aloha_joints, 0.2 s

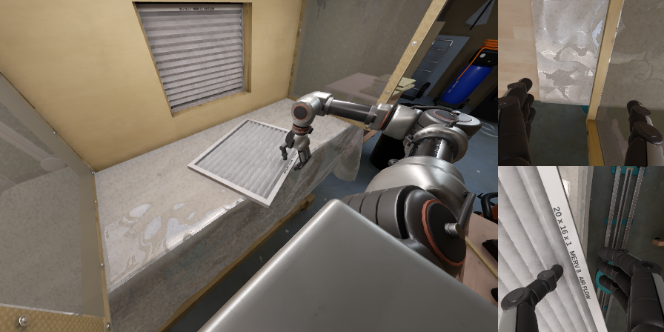R joints 123 93 -126 105 -92 87 4, 398 -532 39, 0 1 -100, -99 -13 0, 49, tips 0 -34 145, 23 33 146, 0 33 146, -23 33 146. L joints 120 40 -107 78 -68 98 -55, 582 261 270, 0 0 -100, 0 -100 0, 126, tips 0 76 145, 23 -74 147, 0 -74 147, -23 -74 147. Torso joints 665. Camera 113 -53 519, 55 -46 -70, -64 -77 0
[2.098, 0.703, -1.872, 1.356, -1.195, 1.706, -0.952, 1.00, 0.000, 0.076, 0.145, 0.023, -0.074, 0.147, 0.000, -0.074, 0.147, -0.023, -0.074, 0.147, 2.148, 1.631, -2.206, 1.829, -1.613, 1.520, 0.077, 0.39, 0.000, -0.034, 0.145, 0.023, 0.033, 0.146, 0.000, 0.033, 0.146, -0.023, 0.033, 0.146, 0.665]

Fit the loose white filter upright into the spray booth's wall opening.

[2.096, 0.699, -1.872, 1.352, -1.195, 1.706, -0.953, 1.00, 0.000, 0.076, 0.145, 0.023, -0.074, 0.147, 0.000, -0.074, 0.147, -0.023, -0.074, 0.147, 2.135, 1.627, -2.215, 1.822, -1.615, 1.496, 0.073, 0.39, 0.000, -0.034, 0.145, 0.023, 0.033, 0.146, 0.000, 0.033, 0.146, -0.023, 0.033, 0.146, 0.665]
